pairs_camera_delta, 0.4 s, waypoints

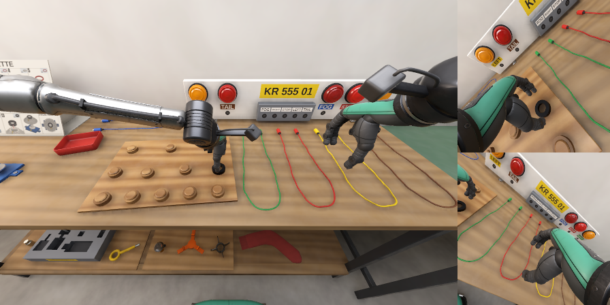R 245 -5 337, 1 74 67, 0 -67 74, 60, tips 15 9 124, 24 84 125, 6 85 125, -10 40 66, -22 39 59. L -30 22 481, 0 73 68, -10 68 -73, 60, tips 15 -9 124, 23 -84 125, 6 -84 125, -10 -40 66, -21 -39 60. Base. Head 0 33. Camera 1274, 0 -74 -67

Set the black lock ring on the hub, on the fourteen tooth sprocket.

R: position x=+0 y=+0 z=+0 grip=+1 thumb thumb_x=+0 thumb_y=+0 thumb_z=+0 index index_x=+0 index_y=+0 index_z=+0 middle middle_x=+0 middle_y=+0 middle_z=+0 ring ring_x=+0 ring_y=+0 ring_z=+0 little little_x=+0 little_y=+0 little_z=-1 | L: position x=-3 y=+27 z=+20 rotation rx=+0.0 ry=+0.0 rz=+0.0 thumb thumb_x=+0 thumb_y=+0 thumb_z=+0 index index_x=+0 index_y=+0 index_z=-1 middle middle_x=+0 middle_y=-1 middle_z=+0 ring ring_x=+0 ring_y=+0 ring_z=+0 little little_x=+0 little_y=+0 little_z=+0 | base forward=+0 left=+0 turn_left=+0.0
